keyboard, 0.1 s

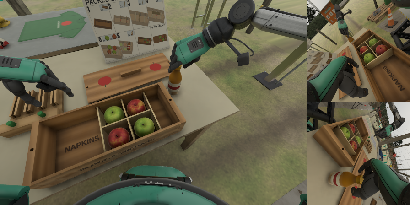R 93 308 364, -16 90 40, -92 1 -39, 33, tips 15 14 124, 15 80 125, 6 44 74, -10 40 67, -22 39 60. L -292 275 200, 0 100 -1, -92 -1 -39, 47, tips 16 -4 125, 15 -90 126, 6 -43 75, -10 -40 66, -22 -39 60. Base. Head 3 49. Camera 454, -1 83 55, 100 1 0

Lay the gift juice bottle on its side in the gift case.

R> f1
